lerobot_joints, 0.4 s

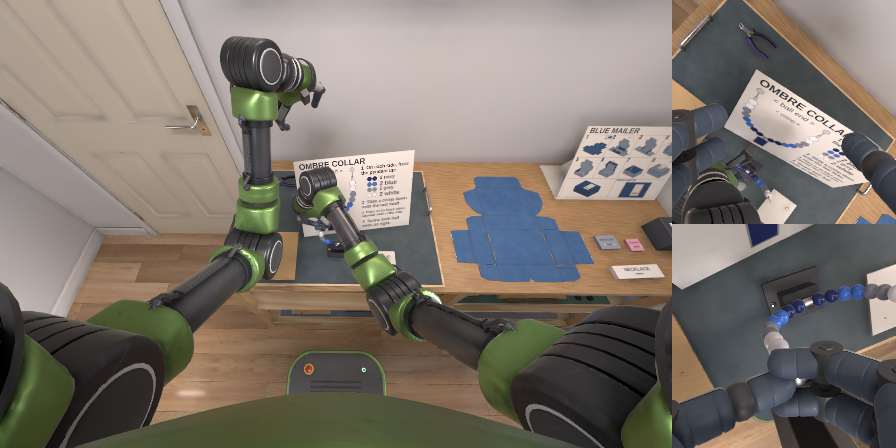R joints -31 24 76 18 -83 132, 541 61 983, -5 -26 -96, -18 -95 27, 0, tips 0 -3 125, 12 0 127, -12 -1 125. L joints -11 37 113 20 -97 141, 665 98 1328, 41 7 -91, 56 -81 18, 72, tips 0 45 145, 12 -43 147, -12 -44 146. Torso joints 780. Base. Camera 101 3 1769, 50 0 -87, 1 -100 0
{"right_j1.pos": -30.8, "right_j2.pos": 24.1, "right_j3.pos": 76.0, "right_j4.pos": 18.2, "right_j5.pos": -83.4, "right_j6.pos": 132.1, "right_grip.pos": 0, "right_thumb_x.pos": 0.0, "right_thumb_y.pos": -2.8, "right_thumb_z.pos": 124.7, "right_index_x.pos": 11.5, "right_index_y.pos": 0.3, "right_index_z.pos": 126.8, "right_middle_x.pos": -11.5, "right_middle_y.pos": -0.6, "right_middle_z.pos": 125.2, "left_j1.pos": -10.6, "left_j2.pos": 36.6, "left_j3.pos": 113.1, "left_j4.pos": 19.6, "left_j5.pos": -97.2, "left_j6.pos": 140.7, "left_grip.pos": 57, "left_thumb_x.pos": 0.0, "left_thumb_y.pos": 45.5, "left_thumb_z.pos": 145.1, "left_index_x.pos": 11.5, "left_index_y.pos": -43.1, "left_index_z.pos": 146.6, "left_middle_x.pos": -11.5, "left_middle_y.pos": -44.0, "left_middle_z.pos": 146.4, "t1.pos": 780.1, "forward.pos": 0.0, "left.pos": 0.0, "turn_left.pos": 0.0}

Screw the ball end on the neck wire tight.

{"right_j1.pos": -30.6, "right_j2.pos": 24.1, "right_j3.pos": 75.7, "right_j4.pos": 18.4, "right_j5.pos": -83.4, "right_j6.pos": 131.5, "right_grip.pos": 9, "right_thumb_x.pos": 0.0, "right_thumb_y.pos": -16.6, "right_thumb_z.pos": 129.1, "right_index_x.pos": 11.5, "right_index_y.pos": 15.3, "right_index_z.pos": 129.9, "right_middle_x.pos": -11.5, "right_middle_y.pos": 14.8, "right_middle_z.pos": 130.3, "left_j1.pos": -10.6, "left_j2.pos": 36.7, "left_j3.pos": 113.0, "left_j4.pos": 19.6, "left_j5.pos": -97.1, "left_j6.pos": 140.7, "left_grip.pos": 57, "left_thumb_x.pos": 0.0, "left_thumb_y.pos": 45.2, "left_thumb_z.pos": 145.1, "left_index_x.pos": 11.5, "left_index_y.pos": -43.0, "left_index_z.pos": 146.6, "left_middle_x.pos": -11.5, "left_middle_y.pos": -43.8, "left_middle_z.pos": 146.4, "t1.pos": 779.9, "forward.pos": 0.0, "left.pos": -0.1, "turn_left.pos": 0.0}
